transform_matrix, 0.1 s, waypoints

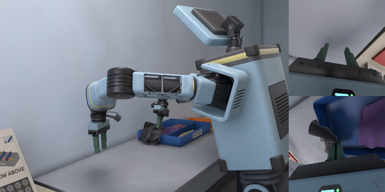R 599 -214 88, -1 41 -91, 0 -91 -41, 3. L 499 369 134, 0 0 -100, -28 96 0, 51. Base. Camera -451 1272 534, 60 -78 -14, -79 -60 -5
right matrix: 1.000 0.004 -0.009 0.599 0.008 -0.914 0.406 -0.214 -0.006 -0.406 -0.914 0.088; gripper: 0.003
left matrix: -0.959 -0.282 0.004 0.499 -0.282 0.959 0.003 0.369 -0.004 0.001 -1.000 0.134; gripper: 0.051
base: 0.000 0.000 0.000

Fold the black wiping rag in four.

right matrix: 1.000 0.004 -0.010 0.599 0.007 -0.916 0.402 -0.214 -0.008 -0.402 -0.916 0.088; gripper: 0.004
left matrix: -0.959 -0.282 0.004 0.499 -0.282 0.959 0.003 0.369 -0.004 0.002 -1.000 0.133
